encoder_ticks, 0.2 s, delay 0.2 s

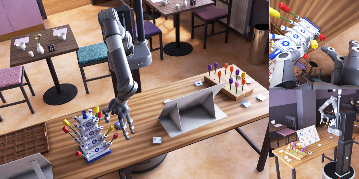R joints 18 40 17 93 -60 72 -49, 618 -165 252, -12 -39 -91, 63 68 -37, 46, tips 0 -36 176, 30 115 165, 0 33 178, -30 118 163. Torso joints 816. Base. Camera 1730 -144 1296, -79 9 -60, 19 98 -10
2257,2504,2247,3107,1363,2863,1492,46,0,-36,176,30,115,165,0,33,178,-30,118,163,816,0,0,2048

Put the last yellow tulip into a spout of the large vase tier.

2230,2431,2300,3161,1375,2887,1507,47,0,-37,176,30,124,158,0,34,178,-30,120,161,815,0,0,2048
